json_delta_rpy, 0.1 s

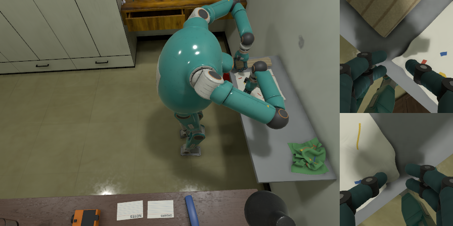R 316 -75 874, 0 0 -100, -64 -77 0, 24, tips 0 -21 146, 12 19 146, -12 20 147. L 310 155 874, 0 -1 -100, 71 -70 1, 24, tips 0 21 145, 12 -21 147, -12 -21 147. Base. Camera -124 -782 1840, -3 53 -85, 100 -2 -5

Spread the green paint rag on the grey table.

{"right": {"position": {"x": -0.9, "y": -0.7, "z": 5.0}}, "left": {"position": {"x": -0.6, "y": 0.9, "z": 4.9}}}
